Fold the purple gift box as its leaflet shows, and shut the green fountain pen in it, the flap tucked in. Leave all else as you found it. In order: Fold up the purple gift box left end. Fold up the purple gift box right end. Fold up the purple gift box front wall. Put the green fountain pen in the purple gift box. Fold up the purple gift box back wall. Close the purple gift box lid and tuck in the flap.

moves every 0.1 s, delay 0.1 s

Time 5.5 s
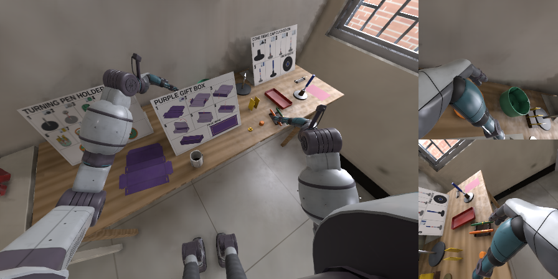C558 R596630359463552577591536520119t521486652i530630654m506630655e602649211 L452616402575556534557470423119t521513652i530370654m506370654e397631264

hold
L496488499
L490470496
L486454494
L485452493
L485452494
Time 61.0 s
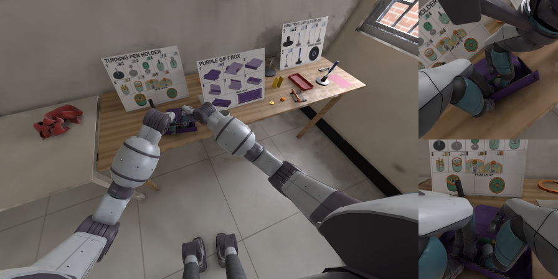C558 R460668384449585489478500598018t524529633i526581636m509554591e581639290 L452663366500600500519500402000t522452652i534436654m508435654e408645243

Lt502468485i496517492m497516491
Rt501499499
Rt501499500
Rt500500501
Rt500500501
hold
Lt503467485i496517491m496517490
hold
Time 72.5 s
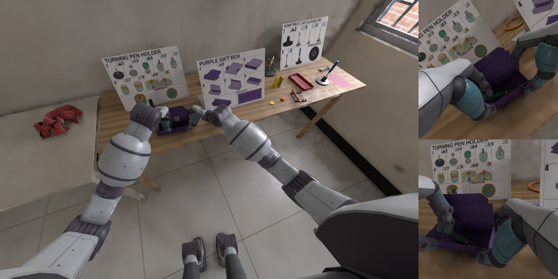C558 R473662380440579491479496598063t524518653i528601655m506602655e593641281 L448647366502600507519507402021t522463654i530421655m506421655e402642243

R500500500 L512456510516499495500e504502500
L510466508513500496500m500499500
L505483504
R500501500501500499500 L502496501502500499500
hold
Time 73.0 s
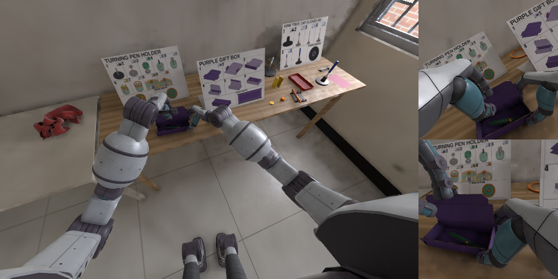C558 R473662380440580491479495598063t523518653i529601655m506602655e593641281 L452631370508596526521524405020t522463654i530421655m506422655e404643244

hold
R500500500500500500500
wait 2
L499501501
hold
Rt498537491m501479495
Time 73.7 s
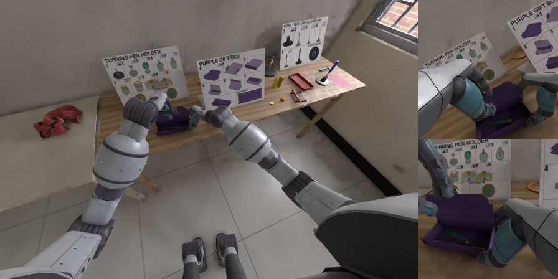C558 R473662380440580491479495598063t523518653i529601655m506602655e593641280 L452631371508596526521524405021t522463654i530421655m506421655e404643244

hold
hold
R500503502497500500500 L499500508499499499500t500495500i500505500m500504500
R500506503493500500500 L498499516498499499500t500494500i500506500m500506500
R500505503 L497498522497499499500t500494500i500506500m500506500
L497499522496498500500t500494500i500507500m500506500
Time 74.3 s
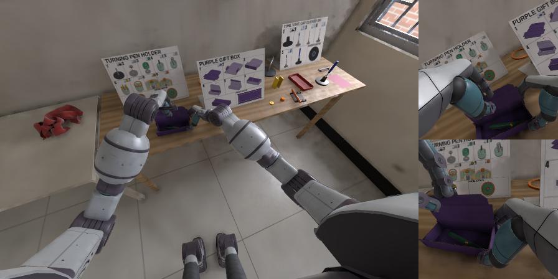C558 R472662381439578487479500598063t522517653i529600655m507601654e593640283 L451631376509597524522522405010t522457654i530427655m506427655e405642249

L497499521496498499500t499494500i500506500m500506500
L498499519497498499500t499494499i500507499m500506499
L498503513t500498499i500503499m500501499
L499506506t501491497i500507498m500503499
L500507500501500501500t503479492i499514494m501507497
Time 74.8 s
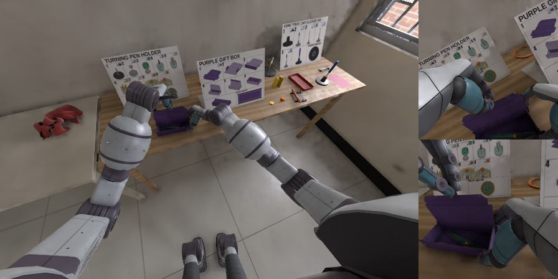C558 R472662380439579487479500598063t522517653i529600655m508601654e593640282 L450632383509598520525517405000t521450653i530435654m506433654e408640257

L501506497503500501500t504468486i499522490m501511495
L503507486509500502500t504475489i499518492m501507496
L506510473515500504500t503480492i500515494m500504498
L507514468519500505500t503485494i500512495m500503499e496518438
L506517473519500504500t503490497i501510497m500501500e499516439
